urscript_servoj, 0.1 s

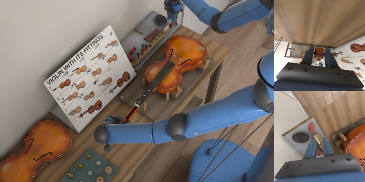R joints 41 27 69 2 -98 -88, 475 -550 941, 1 3 -100, -73 69 1, 24. L joints 3 37 35 43 -88 -123, 579 89 907, -16 -70 -70, 94 -32 10, 39. Torso joints 804. Base. Camera 309 904 2378, 14 -55 -82, -98 -22 -2
servoj([0.7181, 0.4791, 1.2120, 0.0354, -1.7038, -1.5287]) # right
rq_move(189) # right
servoj([0.0549, 0.6412, 0.6063, 0.7590, -1.5404, -2.1384]) # left
rq_move(150) # left
set_torso([0.804])
set_base([0.000, 0.000, 0.0000])

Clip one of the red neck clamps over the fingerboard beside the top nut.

servoj([0.7602, 0.5410, 1.0727, 0.0050, -1.6157, -1.5576]) # right
servoj([0.0547, 0.6423, 0.6049, 0.7573, -1.5421, -2.1374]) # left
rq_move(253) # left
set_base([0.000, 0.000, -0.0001])
